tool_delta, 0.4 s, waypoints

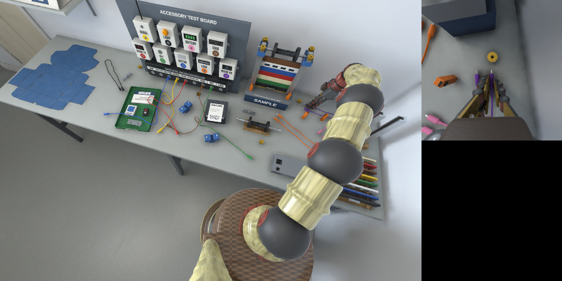R 602 887 657, -18 98 9, 43 0 90, 10. Base. Camera 910, 0 90 43, 100 0 0

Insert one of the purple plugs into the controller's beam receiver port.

R467507355492503538490 B500500500
